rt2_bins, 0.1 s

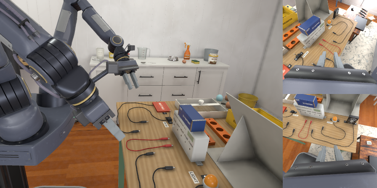R 397 -330 248, 53 21 -82, 43 -90 5, 27. L 438 76 228, 41 -57 -72, -81 -59 1, 26. Base. Camera 429 -759 524, 5 93 -37, 100 -3 6

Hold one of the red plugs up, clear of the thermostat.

0 138 137 115 132 126 131 194 139 125 115 123 130 133 196 128 128 128
